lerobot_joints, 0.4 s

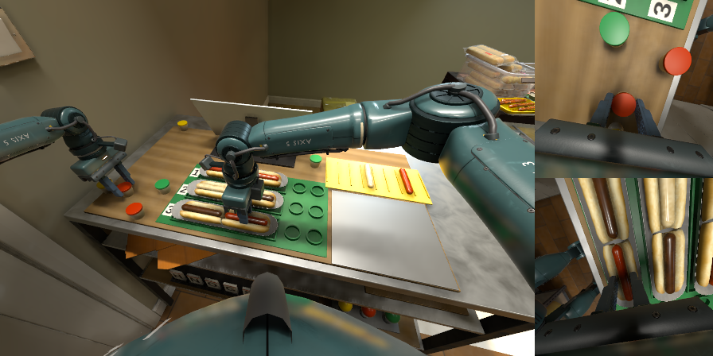R joints 94 4 -104 88 -85 77 5, 416 53 60, -1 0 -100, 98 -21 0, 23. L joints 86 56 -98 64 -77 79 -97, 527 417 40, -3 -17 -98, -98 22 -1, 38. Torso joints 407. Base. Head 0 44. Camera 111 0 478, 72 0 -70, 0 -100 0
{"right_j1.pos": 93.9, "right_j2.pos": 4.3, "right_j3.pos": -104.2, "right_j4.pos": 88.0, "right_j5.pos": -85.2, "right_j6.pos": 76.5, "right_j7.pos": 4.8, "right_grip.pos": 21, "left_j1.pos": 85.6, "left_j2.pos": 55.9, "left_j3.pos": -98.1, "left_j4.pos": 64.2, "left_j5.pos": -76.9, "left_j6.pos": 79.0, "left_j7.pos": -96.6, "left_grip.pos": 35, "t1.pos": 406.5, "forward.pos": 0.0, "left.pos": 0.0, "turn_left.pos": 0.0, "pan.pos": 0.0, "tilt.pos": 44.1}

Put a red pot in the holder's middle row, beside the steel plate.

{"right_j1.pos": 94.8, "right_j2.pos": 5.7, "right_j3.pos": -103.7, "right_j4.pos": 89.5, "right_j5.pos": -84.7, "right_j6.pos": 77.1, "right_j7.pos": 6.6, "right_grip.pos": 43, "left_j1.pos": 87.1, "left_j2.pos": 56.3, "left_j3.pos": -97.7, "left_j4.pos": 65.4, "left_j5.pos": -77.1, "left_j6.pos": 80.5, "left_j7.pos": -95.5, "left_grip.pos": 33, "t1.pos": 406.6, "forward.pos": 0.0, "left.pos": 0.1, "turn_left.pos": 0.0, "pan.pos": -0.1, "tilt.pos": 44.1}
